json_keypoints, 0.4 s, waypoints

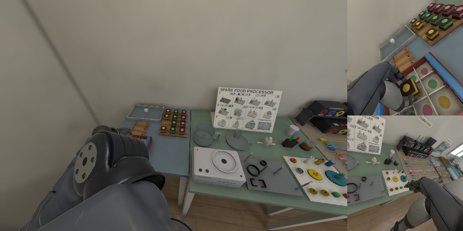R 541 -155 352, 0 0 -100, 100 0 0, 96, tips 15 -12 123, 21 106 124, 4 106 125, -13 107 122, -28 104 102. L 123 561 87, 0 0 -100, -68 -73 0, 19, tips 16 -23 124, 15 -71 125, 6 -43 69, -10 -41 61, -21 -40 55. Base. Head 54 41. Camera 99 68 659, 44 61 -66, 81 -59 0
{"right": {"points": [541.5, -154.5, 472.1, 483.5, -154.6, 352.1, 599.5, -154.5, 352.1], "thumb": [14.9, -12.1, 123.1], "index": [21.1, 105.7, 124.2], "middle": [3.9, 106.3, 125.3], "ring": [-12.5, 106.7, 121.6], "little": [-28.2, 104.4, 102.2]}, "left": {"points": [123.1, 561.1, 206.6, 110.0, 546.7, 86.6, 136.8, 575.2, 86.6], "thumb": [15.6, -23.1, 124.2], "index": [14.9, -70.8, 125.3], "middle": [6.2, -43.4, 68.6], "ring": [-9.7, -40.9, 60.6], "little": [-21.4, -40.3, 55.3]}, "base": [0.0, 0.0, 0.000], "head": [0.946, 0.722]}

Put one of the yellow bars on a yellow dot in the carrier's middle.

{"right": {"points": [541.6, -154.6, 472.0, 483.6, -154.6, 352.0, 599.6, -154.6, 352.0], "thumb": [14.9, -12.0, 123.1]}, "left": {"points": [125.2, 560.7, 184.6, 116.9, 551.6, 64.6, 133.9, 569.2, 64.6], "thumb": [15.7, -26.6, 123.6], "index": [15.3, -66.4, 124.5], "middle": [6.1, -43.4, 68.6], "ring": [-9.8, -41.1, 61.1], "little": [-21.4, -40.0, 55.6]}, "head": [0.945, 0.722]}
